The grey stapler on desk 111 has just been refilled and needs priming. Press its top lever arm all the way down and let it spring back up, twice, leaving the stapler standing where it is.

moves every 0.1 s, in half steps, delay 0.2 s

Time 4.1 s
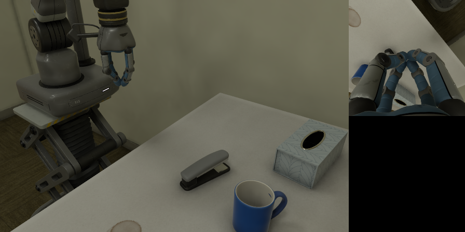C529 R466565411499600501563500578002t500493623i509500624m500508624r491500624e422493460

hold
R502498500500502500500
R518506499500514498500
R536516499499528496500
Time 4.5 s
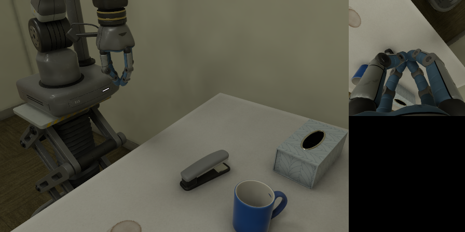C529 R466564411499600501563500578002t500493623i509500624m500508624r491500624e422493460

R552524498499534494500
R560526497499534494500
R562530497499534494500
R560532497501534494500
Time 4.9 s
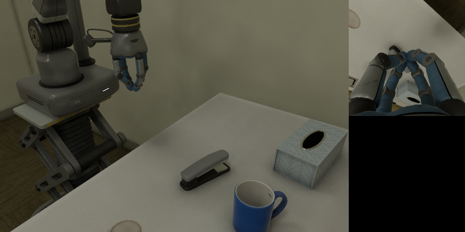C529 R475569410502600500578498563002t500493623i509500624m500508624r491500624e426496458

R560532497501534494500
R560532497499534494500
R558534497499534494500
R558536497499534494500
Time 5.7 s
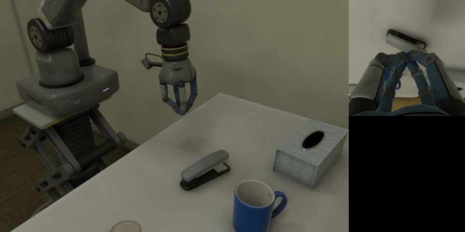C529 R503584408508600497598492517002t500493623i509500624m500508624r491500624e444511451

R550546497499534494500
R548546497499532494500
R540540498499526494500
R528532500499520496500
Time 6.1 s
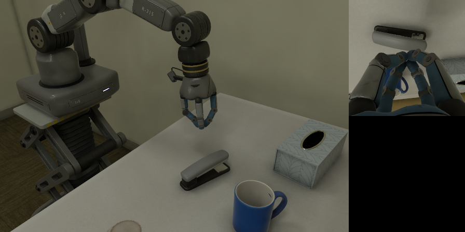C529 R515595408510599494599489491002t500493623i509500624m500508624r491500624e452523449

R514516500
hold
hold
hold
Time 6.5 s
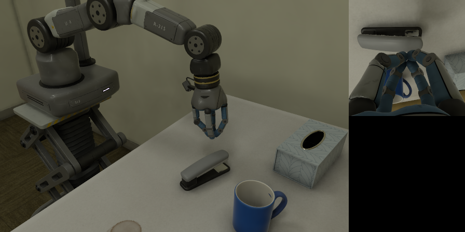C529 R520601408511599492597487479002t500493623i509500624m500508624r491500624e457533448

hold
R516514496497500492500
R531530491494500485500
R527536494494500487500
R516536498495500493500
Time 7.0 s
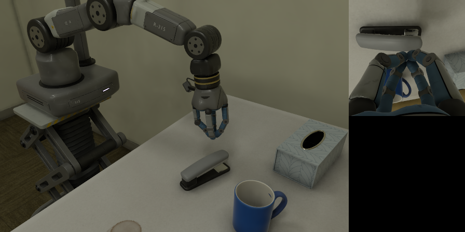C529 R522602407513599491597485480002t500493623i509500624m500508624r491500624e457534448

R506536499497500494500
R502538500
R500536502
R501534504500500500500
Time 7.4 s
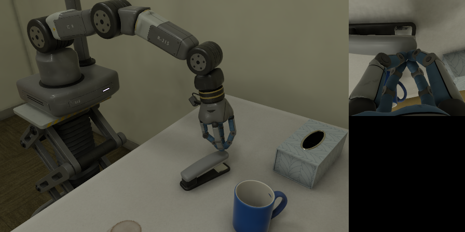C529 R527611406521597488595477480002t500493623i509500624m500508624r491500624e459539448

R498536502i496500498
R498538502t500499501i494500497
R496528503t500498501i497500498r504500498
R494522501t500496502i496500498r505500498
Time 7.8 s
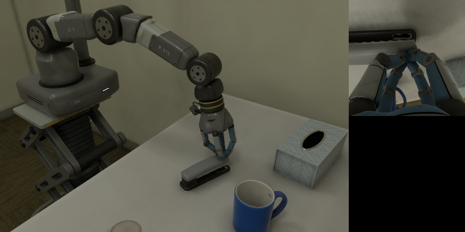C529 R528617407521597487595477480000t500494622i509500624m500508624r491500624e460542448

R494504499t500494504i495500498r507500498
R492480499t500493505i493500498r508500498
R490462498t500498502i498500500r502500500
R491458497t500497501
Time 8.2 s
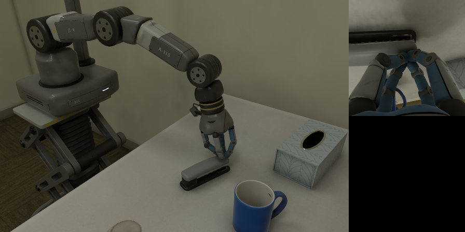C529 R528617406521597487595476480000t500495622i508500624m500508624r492500623e460543448

R494482499t500497500
R496508501t500500499
R498528502
R501536504r502500499
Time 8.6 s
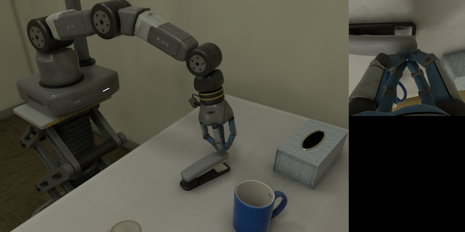C529 R527610406520597488595477480003t500492624i509500625m500508624r491500625e458538448

R501540504t500501500i497500498
R501542504i496500497r502500498
R498532502i497500498r503500498
R496522503t500498502r504500498
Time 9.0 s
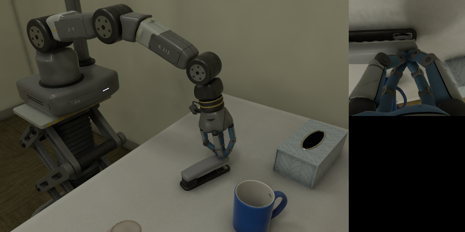C529 R527616406521597487595477480001t500494623i509500624m500508624r492500624e459542448

R494500499t500496503i496500499r505500498
R491472497t500494504i495500499r507500498
R491444497t500493504i497500499r505500498
R494436499t500492504r503500499
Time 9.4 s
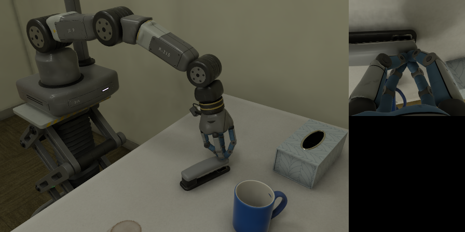C529 R528616406521597487595477480000t500495622i508500624m500508624r492500623e460542448

R496452499t500498500i498500499r501500499
R496478501t500503498
Rt500505497
hold
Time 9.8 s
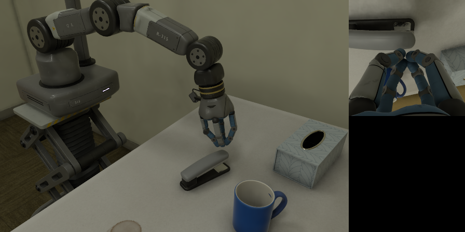C529 R527605406520597488595477480007t500488626i507500624m500509624r493500623e458536448

R496492501t500497499i505500500m500504500r495500500
R489466506t500485499i517500500m500516500r483500500
R477438511t500477499i528500500m500527500r472500500
R463420522t500468500i536500500m500536500r464500500
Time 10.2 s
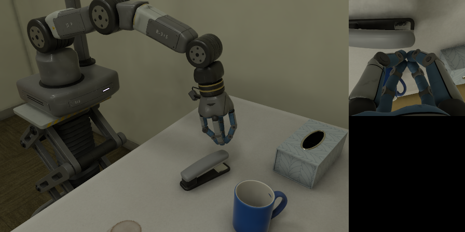C529 R526604406520597488595478480007t500489624i509500624m500510624r490500623e458535448

R452414529t500462499i540500499m500540499r460500499
R450428530t500460499i541500499m500541499r459500499
R455450525t500471499i530500499m500530499r470500499
R472476514t500484499
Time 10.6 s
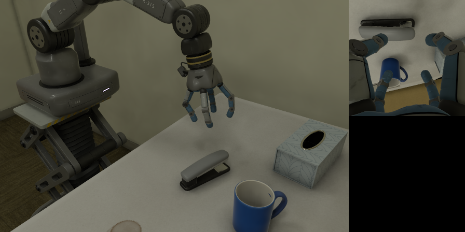C529 R518587411521597487595477480086t500450624i549500625m500549625r451500624e451518453

R489492506
R498498500
hold
hold
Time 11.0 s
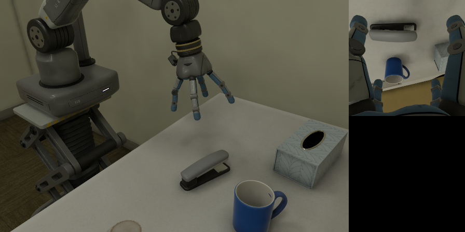C529 R514583414521597488595477480126t500427623i573500623m500573623r427500623e446510456

hold
hold
hold
hold
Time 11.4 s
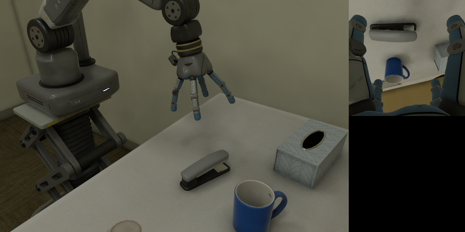C529 R514583414520597488595477480126t500427623i573500623m500573623r427500623e446510456

hold
hold
hold
hold
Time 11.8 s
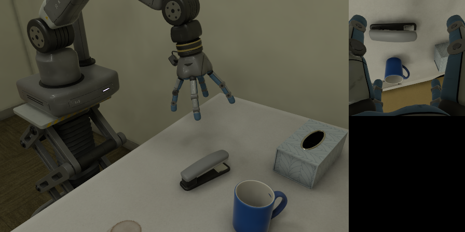C529 R514583414520597488595477480126t500427623i573500623m500573623r427500623e446510456

done
